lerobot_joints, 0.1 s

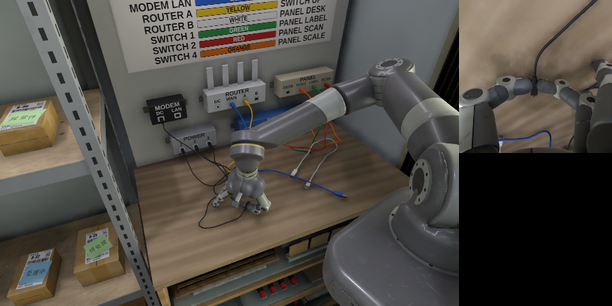R joints 50 88 70 122 -134 88 21, 520 51 14, 13 -8 -99, 87 49 8, 6, tips 0 -17 157, 30 98 175, 0 12 160, -30 95 176. Torso joints 883. Base. Camera 2 438 711, 68 -44 -59, -56 -82 -4
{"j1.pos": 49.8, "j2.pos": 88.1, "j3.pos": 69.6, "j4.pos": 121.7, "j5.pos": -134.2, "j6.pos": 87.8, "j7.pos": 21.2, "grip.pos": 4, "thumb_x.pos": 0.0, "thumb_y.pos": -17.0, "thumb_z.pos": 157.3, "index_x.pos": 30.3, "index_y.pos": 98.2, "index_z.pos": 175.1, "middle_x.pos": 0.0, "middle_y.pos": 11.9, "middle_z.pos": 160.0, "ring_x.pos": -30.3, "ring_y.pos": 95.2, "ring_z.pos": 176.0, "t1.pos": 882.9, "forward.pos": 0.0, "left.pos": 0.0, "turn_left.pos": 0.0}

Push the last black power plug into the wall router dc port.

{"j1.pos": 49.5, "j2.pos": 88.7, "j3.pos": 68.6, "j4.pos": 121.2, "j5.pos": -134.9, "j6.pos": 87.1, "j7.pos": 21.6, "grip.pos": 0, "thumb_x.pos": 0.0, "thumb_y.pos": -6.5, "thumb_z.pos": 151.8, "index_x.pos": 30.3, "index_y.pos": 96.2, "index_z.pos": 175.6, "middle_x.pos": 0.0, "middle_y.pos": -7.1, "middle_z.pos": 149.0, "ring_x.pos": -30.3, "ring_y.pos": 94.7, "ring_z.pos": 176.1, "t1.pos": 883.0, "forward.pos": 0.1, "left.pos": 0.0, "turn_left.pos": 0.0}
